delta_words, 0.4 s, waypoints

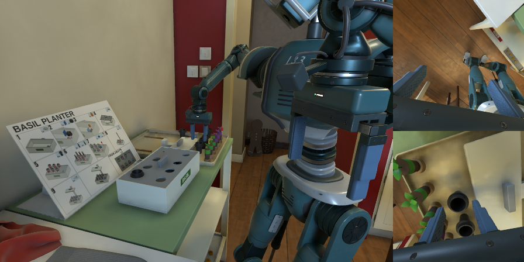R 12 363 1054, 0 100 0, -94 0 33, 49. L 181 154 315, 0 100 1, -25 -1 97, 110. Base. Camera 447, 0 30 95, 100 0 0

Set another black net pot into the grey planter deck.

R down 20 near 1 L right 0
